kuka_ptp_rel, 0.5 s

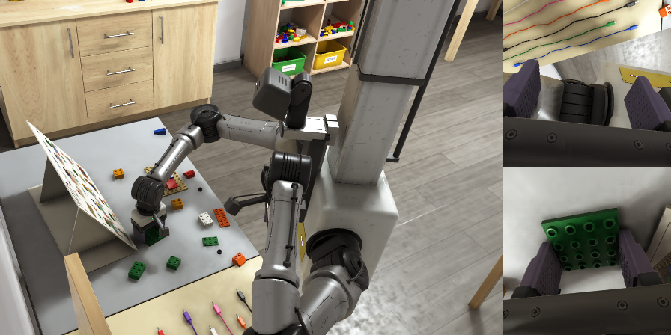R joints 76 34 -93 100 77 -82 -68, 512 -138 13, -1 0 -100, 72 70 0, 63. L joints 128 54 -63 136 149 -108 98, 200 222 427, 1 1 -100, 1 -100 -1, 94. Torso joints 202. Base. Camera 351 903 1182, -9 -76 -64, -99 2 11

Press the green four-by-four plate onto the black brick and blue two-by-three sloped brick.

R: PTP_REL {A1 2.79, A2 7.71, A3 2.56, A4 4.22, A5 3.26, A6 -2.98, A7 -1.47}
R: GRIP(52.9)
